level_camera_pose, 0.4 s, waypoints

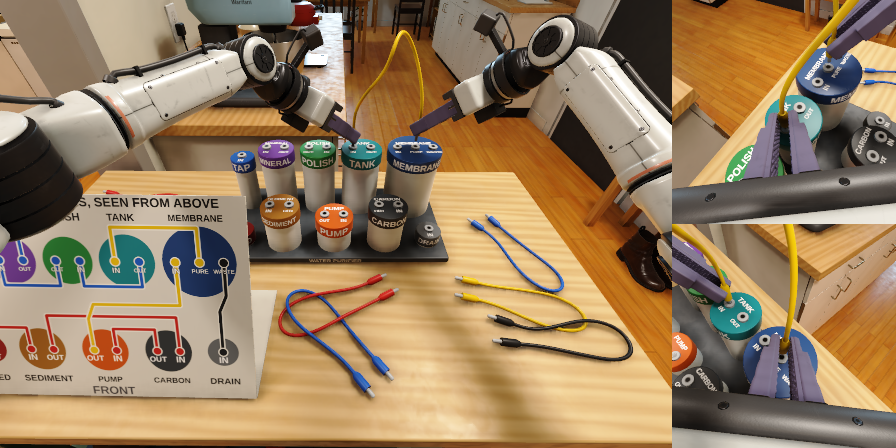R 171 287 596, -47 69 55, 76 0 65, 13. L 28 302 593, 58 66 48, 64 0 -77, 12. Base. Head 0 43. Camera 508, 0 68 73, 100 0 0
R543572399453569555576500565013 L507576398558566548564500423012 B500500500 E500500

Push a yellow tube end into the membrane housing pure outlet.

R543577399454569556577500564001 L507583398558566548564500423000
